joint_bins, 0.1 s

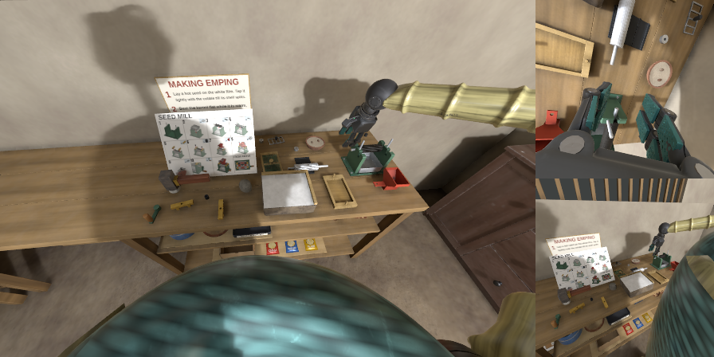R joints 116 50 61 107 90 62 -48, 798 -234 201, 32 8 -94, 91 23 33, 53. Torso joints 631. Camera 126 11 675, 63 10 -77, 15 -99 0

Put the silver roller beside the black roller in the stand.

125 121 128 128 128 129 134 121 128
